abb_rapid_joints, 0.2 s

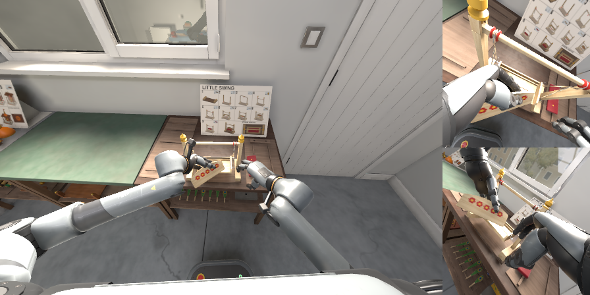R joints -20 35 -28 137 9 -40 19, 442 -113 888, 32 27 -91, 83 39 41, 54, tips 17 11 123, 27 81 125, 6 82 125, -13 40 66. L joints 25 54 -56 127 29 -55 130, 498 23 895, 3 -82 -58, -77 -39 51, 0, tips 17 -40 124, 24 -57 125, 6 -55 125, -13 -54 121. Torso joints 664. Base. Camera 129 -3 1417, 67 -3 -74, -4 -100 0
T_ROB_R: MoveAbsJ [-19.8,35.3,-28.2,137.3,8.8,-40.3,19.0], vmax, fine, tool0;
T_ROB_R: g_MoveTo 53.7;
T_ROB_R: Set_thumb [16.9,11.4,123.4];
T_ROB_R: Set_index [26.7,81.4,124.8];
T_ROB_R: Set_middle [5.6,81.8,125.0];
T_ROB_R: Set_ring [-13.1,40.1,66.2];
T_ROB_L: MoveAbsJ [25.4,54.1,-55.6,126.8,28.6,-55.1,129.7], vmax, fine, tool0;
T_ROB_L: g_MoveTo 0.0;
T_ROB_L: Set_thumb [16.8,-39.8,124.0];
T_ROB_L: Set_index [24.3,-56.5,125.1];
T_ROB_L: Set_middle [5.6,-55.1,124.9];
T_ROB_L: Set_ring [-13.2,-54.2,121.1];
Set_torso [664.0];
Set_base [0.0,0.0,0.0];

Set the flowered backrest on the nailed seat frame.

T_ROB_R: MoveAbsJ [-24.1,34.0,-24.8,137.4,1.9,-39.2,18.8], vmax, fine, tool0;
T_ROB_R: Set_thumb [16.9,11.4,123.5];
T_ROB_R: Set_index [26.2,81.6,124.8];
T_ROB_R: Set_middle [5.6,82.6,124.9];
T_ROB_R: Set_ring [-13.3,39.8,66.1];
T_ROB_L: MoveAbsJ [23.8,53.6,-58.5,126.5,14.3,-50.6,125.3], vmax, fine, tool0;
T_ROB_L: g_MoveTo 0.2;
T_ROB_L: Set_thumb [18.9,-59.0,116.8];
T_ROB_L: Set_index [23.3,-45.2,120.5];
T_ROB_L: Set_middle [5.6,-47.9,121.5];
T_ROB_L: Set_ring [-13.2,-52.8,120.6];
Set_base [-0.1,0.0,0.0];
